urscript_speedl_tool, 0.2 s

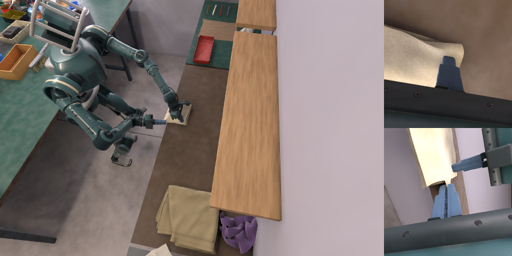R -179 1142 750, 99 14 4, 14 -99 -2, 2. L -65 1131 759, 29 95 -12, -18 -7 -98, 0. Base. Camera 1929, 0 85 53, 100 0 0

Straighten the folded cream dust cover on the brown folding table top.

speedl(in_tool([0.006, -0.001, -0.009, 0.00, 0.00, 0.00]), a=5) # right
rq_move(248) # right
speedl(in_tool([0.000, 0.000, 0.000, 0.00, 0.00, 0.00]), a=5) # left
rq_move(255) # left
set_base([0.000, 0.000, 0.00])
